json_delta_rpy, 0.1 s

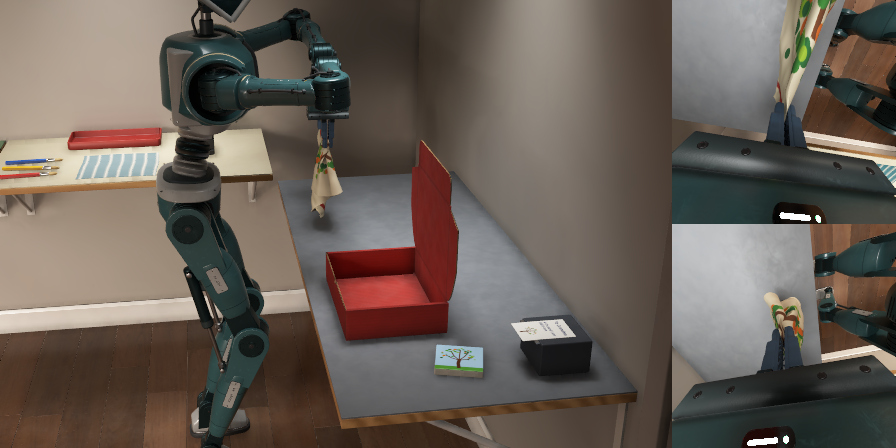R 341 -92 262, -1 1 -100, -100 0 1, 4. L 349 91 262, 0 -1 -100, -100 1 0, 3. Base. Camera 35 -2467 996, 13 92 -38, 99 -14 -1

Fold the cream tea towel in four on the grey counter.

{"right": {"grip": 0.06}, "left": {"grip": 0.05}}
